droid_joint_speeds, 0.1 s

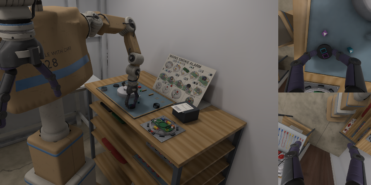R joints 151 41 -115 121 -84 47 73, 291 -287 464, 0 0 -100, 0 100 0, 126, tips 0 -74 146, 0 74 147. L joints 50 84 -109 108 -33 -19 1, 152 492 28, 0 0 -100, 22 98 0, 41, tips 0 29 146, 0 -29 146. Torso joints 678. Base. Camera 666 -553 707, -36 82 -45, 90 43 5

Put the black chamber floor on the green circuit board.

[0.00, 0.00, 0.00, -0.01, 0.00, 0.00, -0.01, 0.00, 0.000, 0.000, 0.000, 0.000, 0.000, 0.000, 0.26, 0.16, 0.27, 0.28, -0.57, 0.00, 0.09, 0.80, 0.000, 0.000, 0.000, 0.000, 0.000, 0.000, 0.000, 0.000, 0.000, 0.00]
